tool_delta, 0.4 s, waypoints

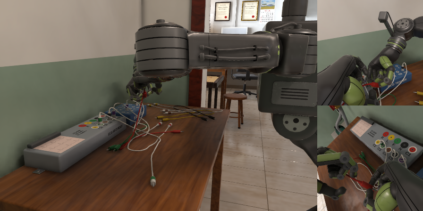R -43 202 962, 57 52 -63, -82 45 -36, 1, tips 17 35 106, 19 57 107, 7 45 63, -10 42 56, -22 42 51. L -39 161 940, -8 76 64, 85 39 -35, 22, tips 17 -21 106, 16 -73 108, 6 -44 74, -10 -40 66, -21 -39 60. Base. Camera 333, 0 23 97, 100 -1 0

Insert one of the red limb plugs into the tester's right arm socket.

R500500500500500500499t501507496i502492496m500499501r500500500l501499501 L502501502498500500499t500500501i500500500m500500500r500500500l500500499 B500500500
